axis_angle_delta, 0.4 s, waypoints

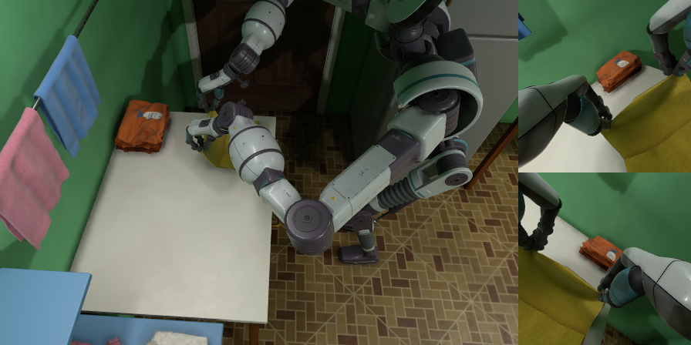R 771 -91 888, 13 5 -99, 98 13 14, 0, tips 22 47 154, 30 63 155, 6 63 154. L 771 107 887, 12 -4 -99, -98 14 -12, 0, tips 21 -46 154, 31 -62 155, 6 -63 154. Base. Camera 523 997 1963, 2 -59 -81, -100 -6 1

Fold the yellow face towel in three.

right position: -3.2 0.0 1.7; rotation: -0.10 -0.99 -0.01 3.3; thumb: 0.3 3.0 -1.2; index: -0.1 -1.9 -0.9; middle: 0.1 -0.7 -0.4
left position: -3.2 0.0 1.8; rotation: -0.08 -1.00 0.01 3.2; thumb: 0.4 -3.1 -1.3; index: -0.3 1.9 -0.8; middle: 0.0 0.7 -0.4
base: 0.0 0.0 0.0
